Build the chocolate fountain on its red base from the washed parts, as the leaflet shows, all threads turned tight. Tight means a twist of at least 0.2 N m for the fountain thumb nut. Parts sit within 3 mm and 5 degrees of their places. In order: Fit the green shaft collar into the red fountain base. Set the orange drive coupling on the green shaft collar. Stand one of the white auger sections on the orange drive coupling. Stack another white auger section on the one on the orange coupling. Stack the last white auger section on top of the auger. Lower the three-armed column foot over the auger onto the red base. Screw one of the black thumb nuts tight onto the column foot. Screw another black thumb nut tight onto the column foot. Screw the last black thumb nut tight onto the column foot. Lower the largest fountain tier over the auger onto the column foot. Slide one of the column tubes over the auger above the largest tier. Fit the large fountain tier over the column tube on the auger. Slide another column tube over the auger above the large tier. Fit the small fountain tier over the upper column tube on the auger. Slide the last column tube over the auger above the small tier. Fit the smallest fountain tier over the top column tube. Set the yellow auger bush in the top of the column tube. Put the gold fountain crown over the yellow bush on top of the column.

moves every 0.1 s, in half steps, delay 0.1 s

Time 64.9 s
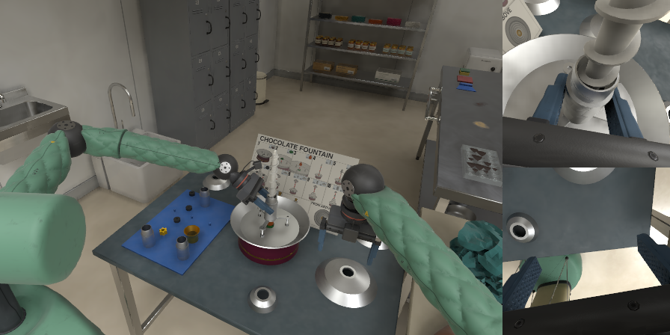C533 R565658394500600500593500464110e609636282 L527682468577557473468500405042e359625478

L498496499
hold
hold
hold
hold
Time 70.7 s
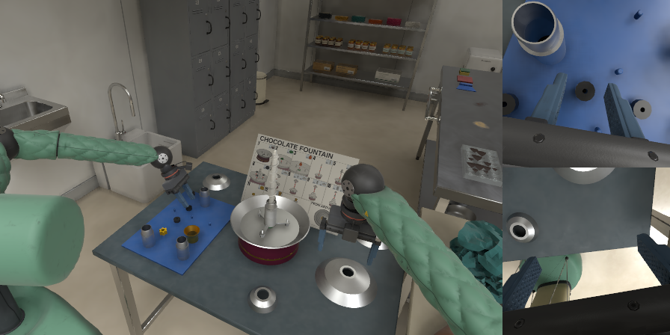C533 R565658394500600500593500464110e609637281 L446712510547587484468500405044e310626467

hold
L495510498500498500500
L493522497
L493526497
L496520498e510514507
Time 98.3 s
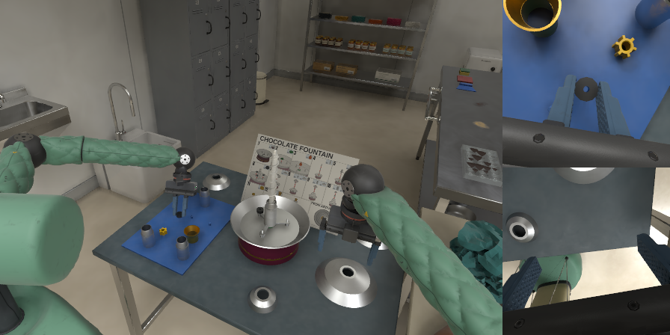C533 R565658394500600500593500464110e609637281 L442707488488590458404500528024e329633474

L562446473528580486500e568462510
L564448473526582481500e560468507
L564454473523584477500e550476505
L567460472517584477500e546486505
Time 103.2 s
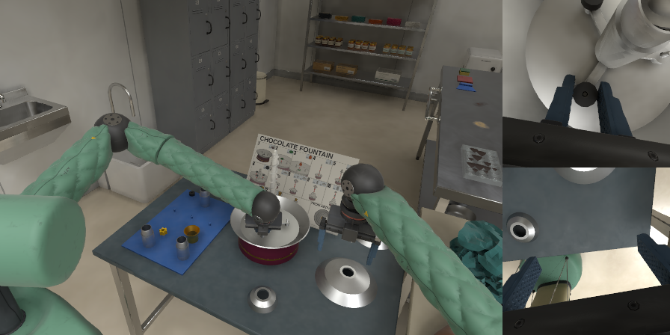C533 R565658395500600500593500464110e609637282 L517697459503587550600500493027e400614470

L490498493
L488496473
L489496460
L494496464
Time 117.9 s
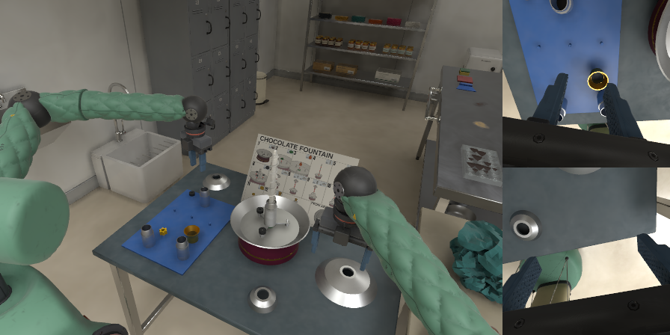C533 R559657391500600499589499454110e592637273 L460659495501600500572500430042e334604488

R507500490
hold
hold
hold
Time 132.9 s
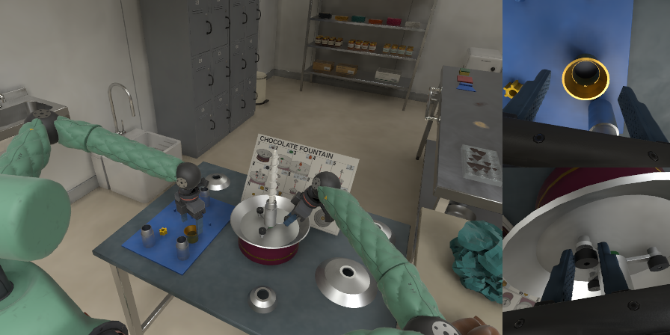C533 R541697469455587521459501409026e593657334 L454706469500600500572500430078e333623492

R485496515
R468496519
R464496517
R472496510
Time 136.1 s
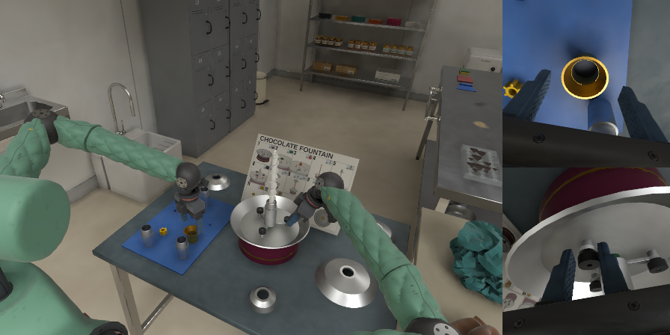C533 R541696469454587521459500409028e593657335 L454705469500600500572500430078e333623492

R464498517e493498532
R470496509
R490496498
R508496486
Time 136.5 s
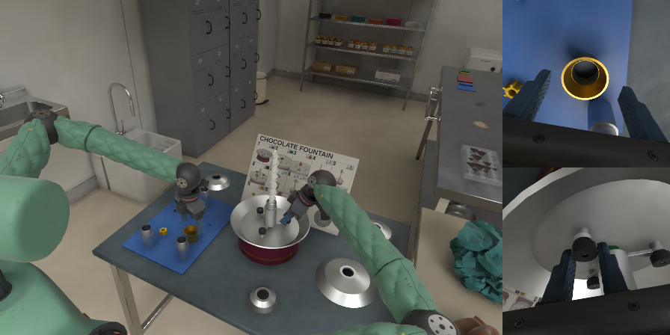C533 R535696471454587520459500409026e592656337 L454706469500600500572500430078e333623492

R527496479
R533496480
R524496491
R507496505
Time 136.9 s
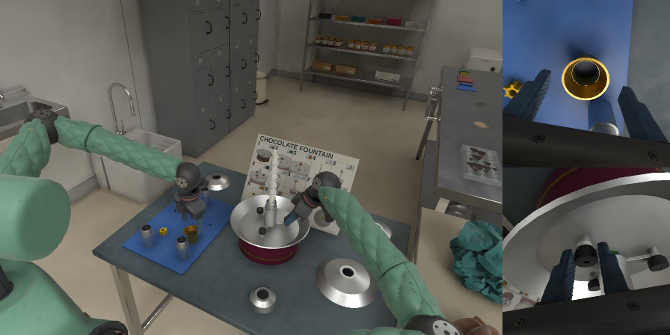C533 R541696469454586521459501409026e593656333 L454706469500600500572500430078e333623492

R485498515
R470498519
R476498516
hold
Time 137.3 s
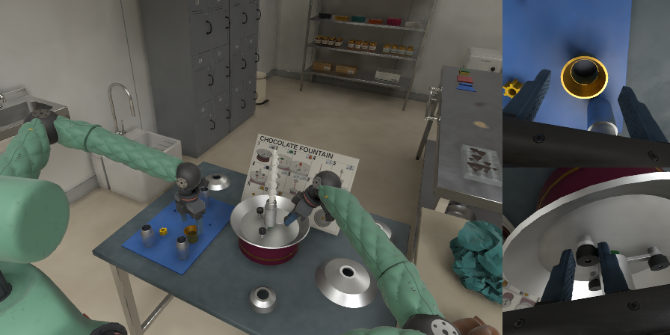C533 R538696470454587520460500409028e592656337 L454706469500600500571500430078e334623492

R498496505
hold
R495496507
R486496507
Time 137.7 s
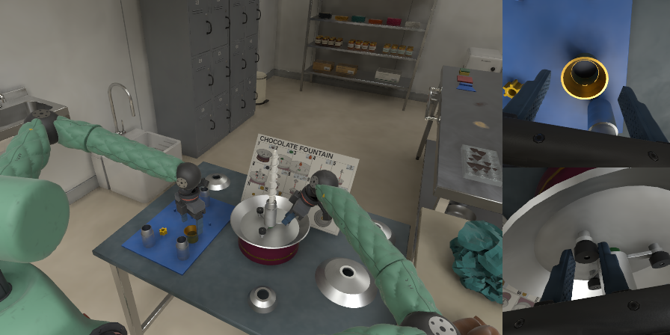C533 R537696471454587520459499409028e592656337 L454706469500600500572500430078e334623492

R480496506
R490496498
R508496486
R524496480
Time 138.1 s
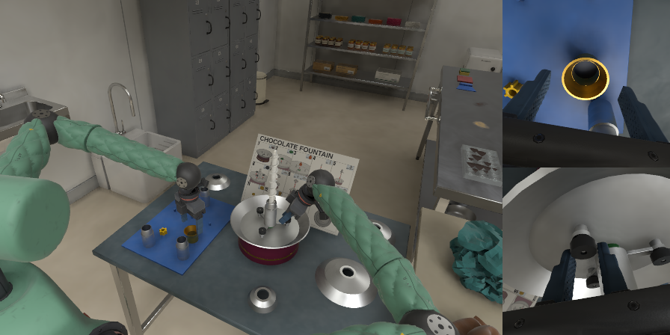C533 R535696471454587520459500409026e592656338 L454706469500600500572500430078e333623492

R533496480
R525496489
R509496504
R485498515
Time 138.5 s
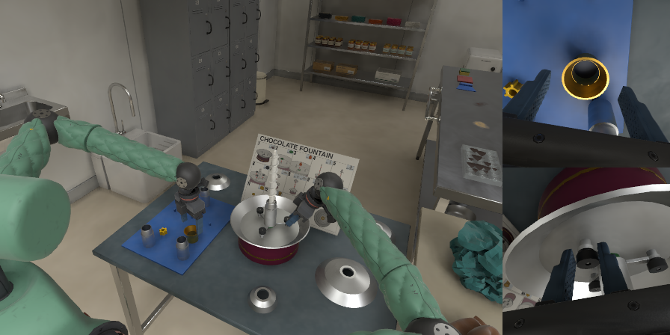C533 R541696469454586521459501409027e593657334 L454705469500600500572500430078e333622492

R467498520e491498540
R463498519
R472496510
R491496496
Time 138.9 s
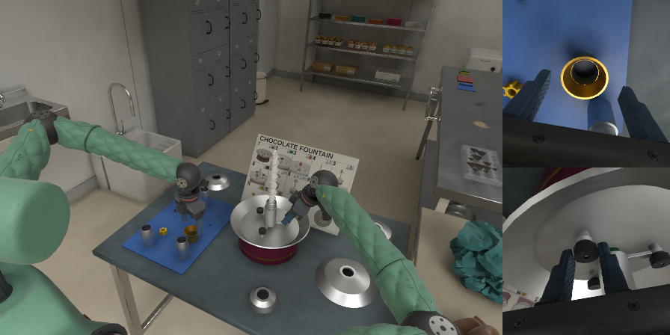C533 R536696471454587520459500409027e592656338 L454706469500600500572500430078e333623492

R509496484
R524496480
R531496479
R525496489
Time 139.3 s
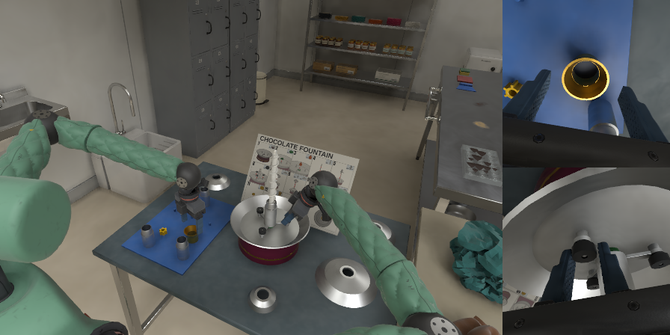C533 R539696469454587521459501409027e593656334 L454706469500600500572500430078e333623492

R509496504
R487496514
R468498519
R462498518
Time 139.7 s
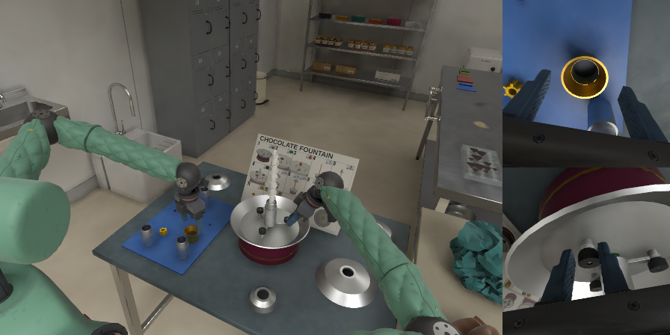C533 R540696470454587520459500409027e592656336 L454705469500600500571500430078e333623492

R469498511
R490496498
R510496487
R527496479
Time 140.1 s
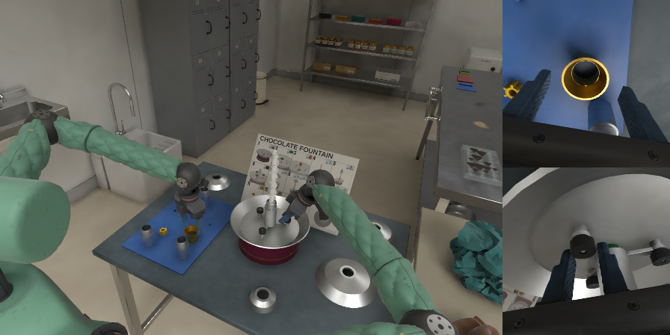C533 R536696471454587520459500409027e592656337 L454706469500600500572500430078e333623492

R534496478
R524496491
R509496504
R485496513e493496532
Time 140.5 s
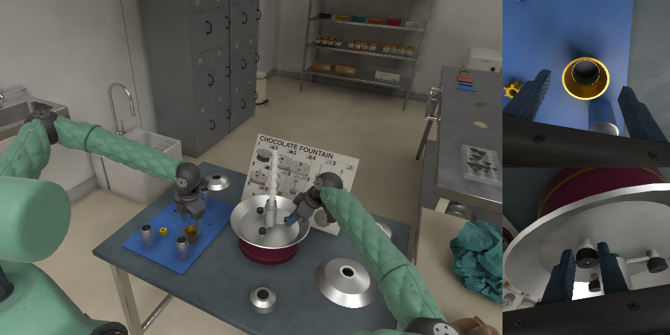C533 R541697469454586521459500409027e593657334 L454706469500600500572500430078e333623492

R470496519
R463496519
R469498511
R487496499
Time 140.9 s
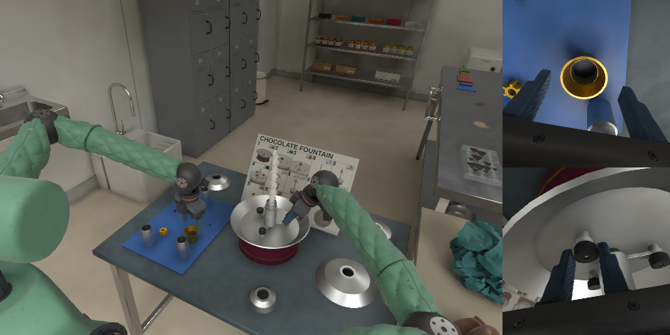C533 R536696471454587520459500409027e592656338 L455706469500600500571500430078e334623493

R508496486
R527496479
R532496477
R513496490
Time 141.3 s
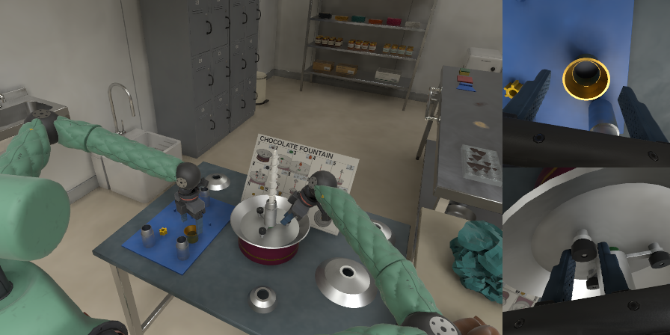C533 R539697470454586521459501409027e593656334 L454706469500600500572500430078e333623492

R489496504
R483496508
hold
hold
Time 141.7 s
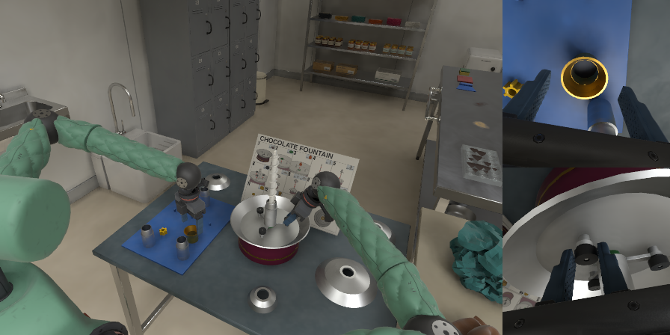C533 R538697470454587521459500409026e593656335 L455706469500600500571500430078e334623493

R498496499
R498496499500500500493
hold
hold
hold
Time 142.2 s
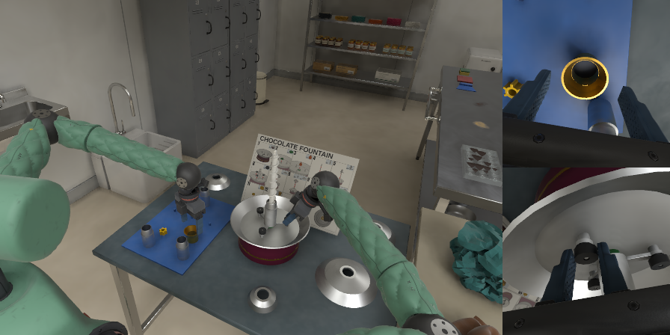C533 R538697470454587521459500409026e592656336 L454706469500600500572500430078e333623492

R497496501500502500500
R497496501500512500500
R497496501500524500500
R497496501500534500500
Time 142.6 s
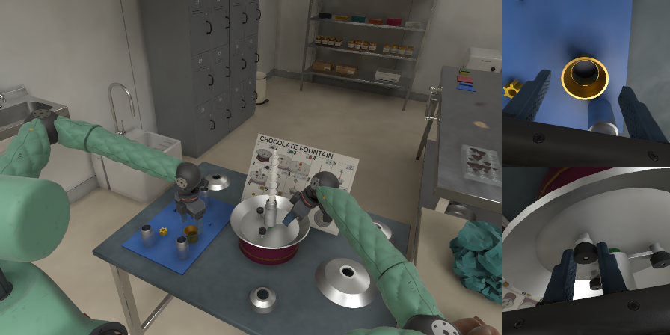C533 R538697470456587523454500411025e593656335 L454706469500600500572500430078e333623492

R499496502500540500500
R500496500500538500500
R500496500500538500500e502494490
R500496500500536500500
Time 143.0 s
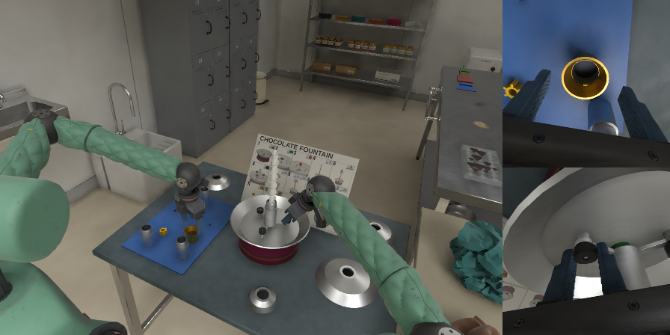C533 R538697470465587536428500430025e594654330 L454706469500600500572500430078e333622493

R498496499500532500500
R498496499500522500500
hold
hold
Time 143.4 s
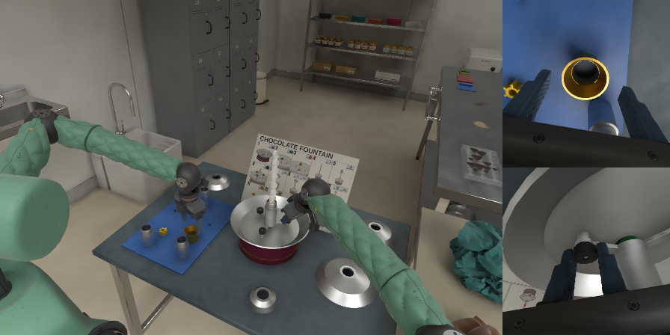C533 R538697471471587541419500442025e594653328 L454706469500600500572500430078e334622493

R499496497500502500517
hold
hold
hold
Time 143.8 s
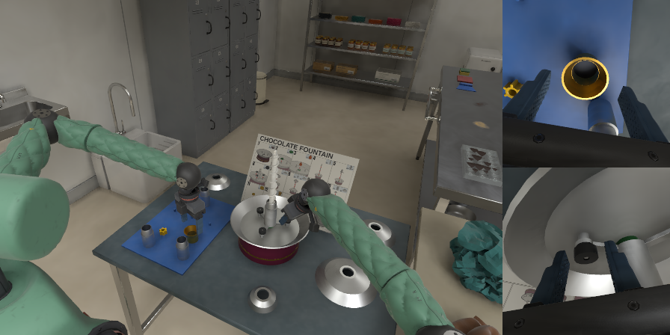C533 R539696470471587541418500442042e594653328 L454706469500600500572500430078e334622493

hold
hold
R504486495 L496514498
R515472487498498499500 L494532499
R530454472495486496500 L494534499
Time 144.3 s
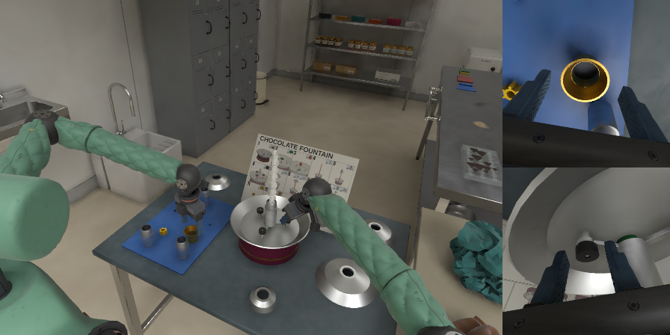C533 R540694469471587541418500442042e594652326 L454709469500600500572500430078e334624493

R546440455492470492500 L496528498500500500460
R566446433488450488500e504474482 L499514497500500500460
R583460416485432480460 L498504499500500500460
R587484411483420475460 L498498499500500500460
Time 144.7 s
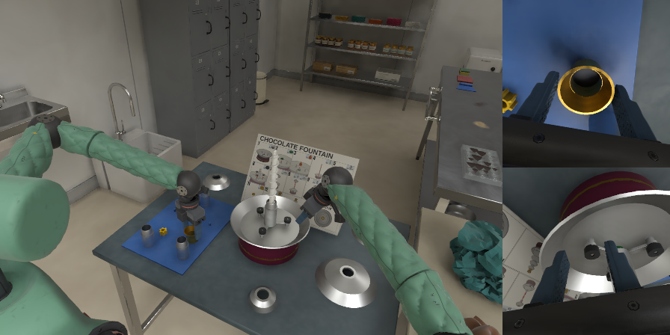C533 R555684456469592523444501417042e596647320 L454714469500600500572500430056e334627493

R587506411484416471460 L498498499500500500490
R587532416490414467479e503498479 L497498501500500500490
R584550423497416468500e500504470 L496498500500500500490
R574560432499422471500e502512461 L496498498
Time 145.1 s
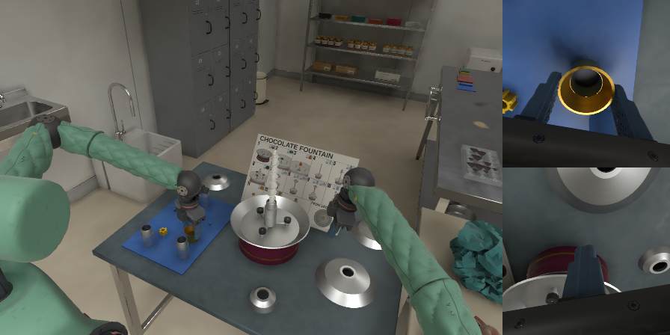C533 R572688440482598502497502400000e596646314 L454714469500600500571500430056e334627493

R562568444502434475500e501514463
R544566460502450481500e500518476
R528556475503466488500
R514540489503482493500
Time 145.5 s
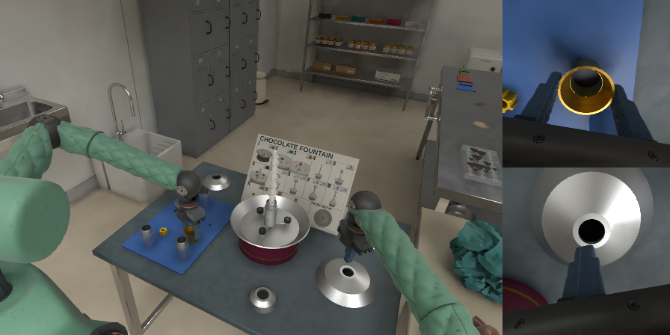C533 R585704429498600499544500410000e596649303 L454714469499600500572500430056e334627493

R502524495502494496500
R496508498
hold
hold
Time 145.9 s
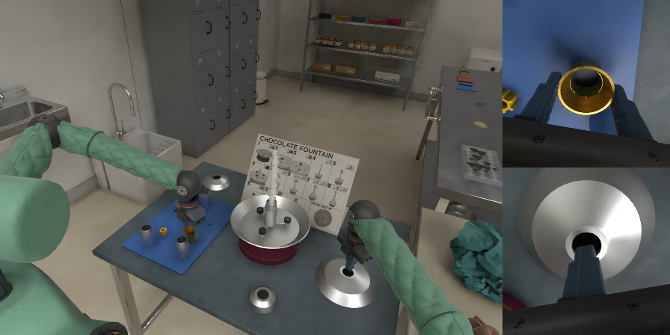C533 R586708428500600500546500411000e596650302 L454714469499600500571500430056e334627493

hold
L500484500
L500474504
L508472527e509490500
L516478553500498500500e513492501
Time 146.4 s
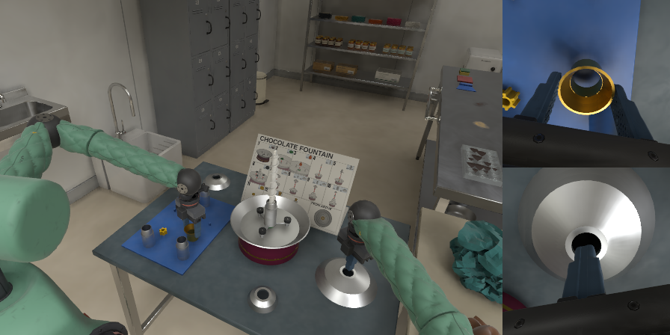C533 R586708428500600500546500411000e596650302 L454711469499600500571500430056e334626493

L521490562e518504504
L521504557e522514505
L512514533501500498500e515514505
L501516512e514516504
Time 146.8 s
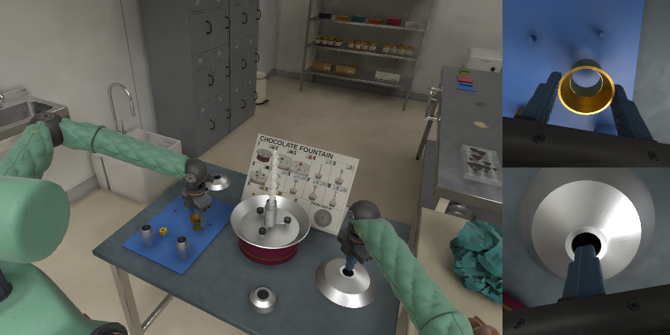C533 R586708428500600500546500411000e596650302 L459710483499600499572500431056e336626493

L497512501
R498496499 L497508497
L499506497
L498506499
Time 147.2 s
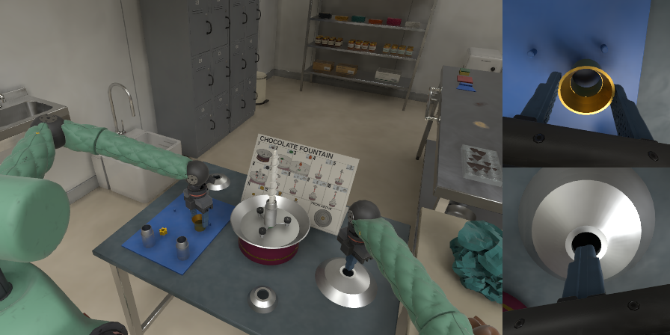C533 R586708428500600500546500411000e596650302 L459713483500600500572500431056e336627494

hold
hold
L498498499
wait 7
L498498499500500500517
hold
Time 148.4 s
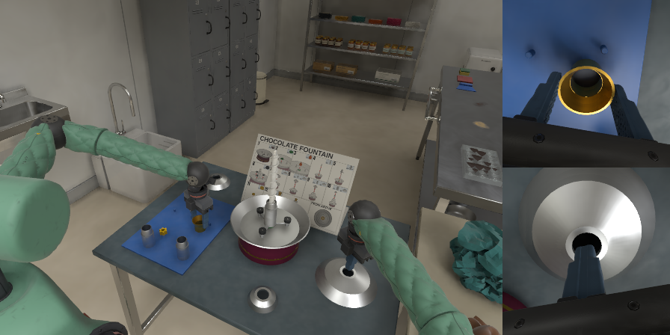C533 R586708428500600500546500411000e596650302 L459714483500600500572500431056e337628494

hold
hold
hold
hold
R496512498 L496484498
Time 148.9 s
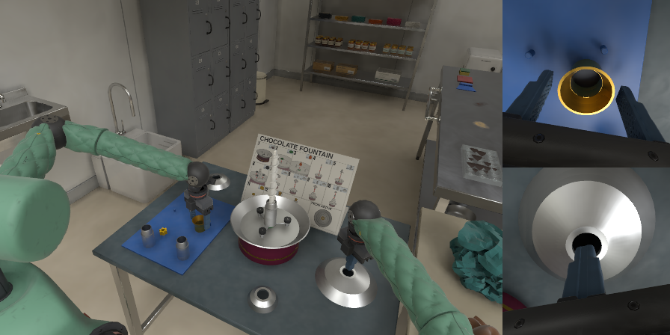C533 R586708428500600500546500411000e596650302 L459714483500600500572500431073e337628494

R496528498 L495468502500498500500
R498530499501498498500 L491454511500492500500
R498522499 L485444524500480500500
R496510498 L472436549498462499500e477476492
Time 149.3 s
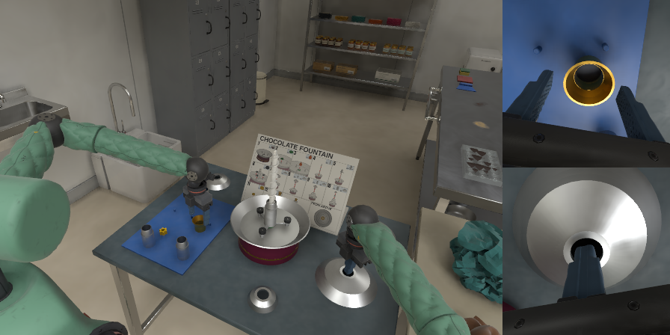C533 R586714428500600500547500412000e596652302 L458706485500600500576500434073e333624493

R496500498500500500520 L456438575497448501481e463478490
R498498499500494500500 L446454594497436503500e460490491
R497498501500490500500 L442474603497428503500e464500493
L443498606497424501500e469510495
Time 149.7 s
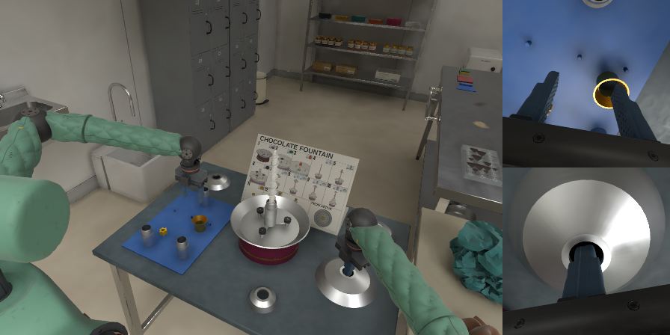C533 R586715428500600500550500413010e596652302 L448695503499600497596500472054e323620490

R498496499500498500500 L444514604497424501500e473518497
L447528597496432498500e485522500
L452536586498442499500
L461536570500456500500
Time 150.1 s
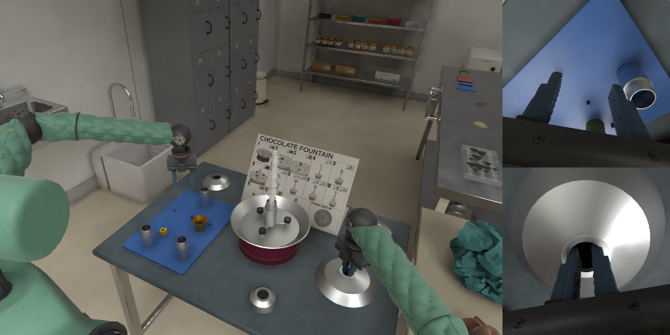C533 R586715428500600500551500414014e596652302 L437700525502600494597500526054e316624489

L470530554500468500500
L480516535500482500500
L486508522500490500500
L492502509
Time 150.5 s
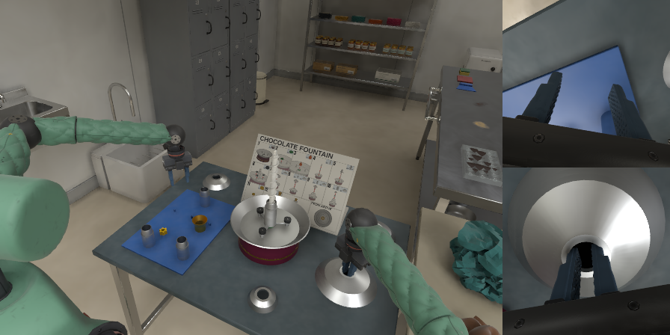C533 R586715428500600500551500414014e596652301 L431706536503600494589501546054e315627489

hold
hold
hold
hold
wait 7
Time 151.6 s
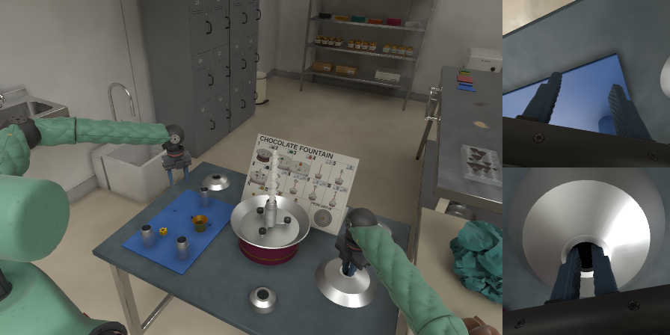C533 R586715428500600500551500414014e596652302 L430706536503600494588500547054e314627489

R498494499
R498482499
R496460498
R485428495
R471402492
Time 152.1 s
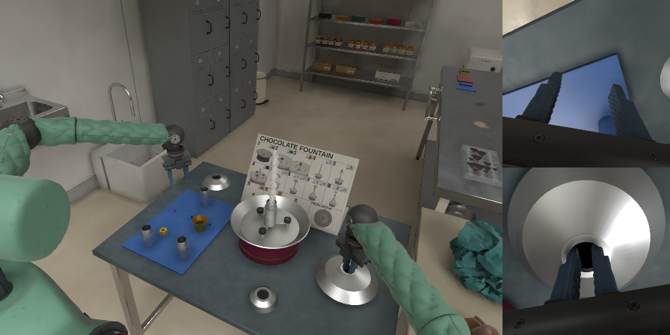C533 R584708428500600500551500414015e596650301 L430706536503600494588501547054e314627489

R455386489e501470512
R436384487498502499500e499466517
R422386488
R414396491500502500500
